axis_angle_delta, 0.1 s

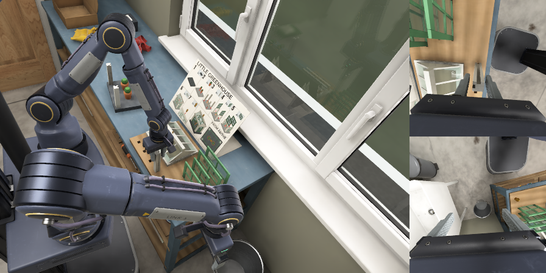R 361 -392 1106, 0 0 -100, 0 100 0, 110. L 387 59 892, 0 0 -100, -99 -15 0, 36. Base. Camera 141 -576 1845, 38 53 -76, 90 -42 16

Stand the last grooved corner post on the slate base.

right position: 0.0 0.0 0.0
left position: 0.0 0.0 0.0; gripper: 1.1
base: 0.0 0.0 0.0
